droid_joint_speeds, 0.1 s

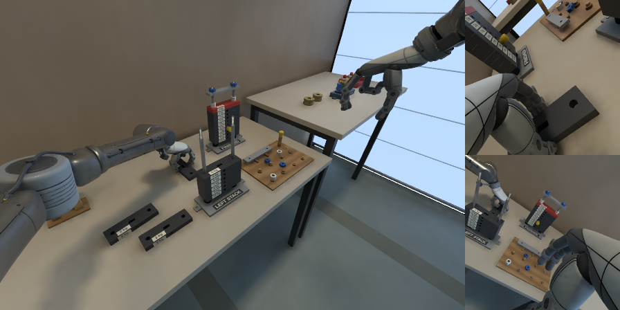R joints 99 106 -75 119 109 -64 13, 535 -420 372, 0 0 -100, 91 42 0, 62, tips 12 12 134, 26 90 135, 7 90 136, -11 43 71. L joints 79 26 -80 51 99 -41 -23, 843 63 17, 8 4 -100, -56 83 -1, 44, tips 14 -21 134, 25 -81 135, 7 -81 135, -11 -43 69. Torso joints 617. Base. Head -11 36. Camera 142 -19 571, 79 -15 -59, -19 -98 0

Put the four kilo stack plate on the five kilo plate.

[0.00, 0.00, 0.00, 0.00, 0.00, 0.00, 0.00, 0.41, 0.000, 0.000, 0.000, 0.000, 0.000, 0.000, 0.000, 0.000, 0.000, 0.000, 0.000, 0.000, 0.02, 0.04, 0.00, 0.06, -0.01, -0.01, 0.04, 0.73, 0.000, 0.000, 0.000, -0.001, 0.012, -0.006, 0.000, 0.017, -0.011, 0.000, 0.000, -0.010, 0.001, 0.000, 0.000, 0.00, 0.00, 0.00]
